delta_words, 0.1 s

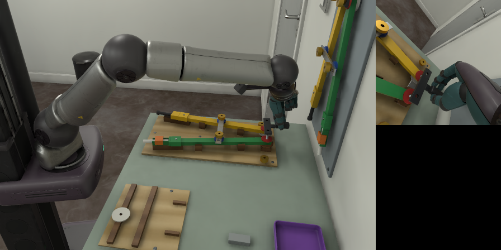R 265 510 801, 23 97 -4, 17 0 98, 13, tips 15 30 125, 24 58 126, 6 59 125, -10 43 56, -22 41 51. Base. Camera 593, 0 54 84, 100 1 0

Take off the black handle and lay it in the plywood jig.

R left 20 up 9 near 14 cw 14 close 13t503516496i498491497m500495498r500499500l500500500 B500500500
